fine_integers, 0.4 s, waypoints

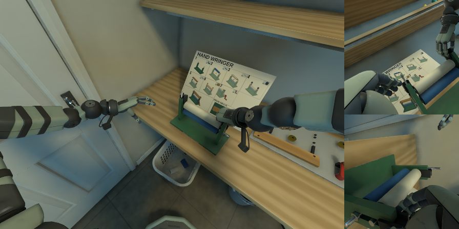R 503 -179 168, 40 -37 -84, 56 82 -9, 22, tips 12 22 105, 17 57 105, 3 56 105, -11 56 102. L 522 154 175, 11 -66 -74, -56 57 -60, 81, tips 13 10 103, 18 -89 104, 3 -89 105, -11 -90 102. Base. Camera 134 9 605, 67 6 -74, 9 -100 0
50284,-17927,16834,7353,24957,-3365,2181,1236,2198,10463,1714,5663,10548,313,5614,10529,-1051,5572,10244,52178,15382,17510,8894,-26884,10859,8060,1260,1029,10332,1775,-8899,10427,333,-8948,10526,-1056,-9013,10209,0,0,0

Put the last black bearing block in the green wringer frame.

50212,-18041,16166,7366,24969,-3413,671,1293,4277,9820,1671,4328,10107,377,4985,10355,-1050,5172,10143,52168,15378,17521,8893,-26895,10857,8060,1259,1026,10332,1776,-8897,10428,333,-8946,10527,-1057,-9014,10208,-2,0,3
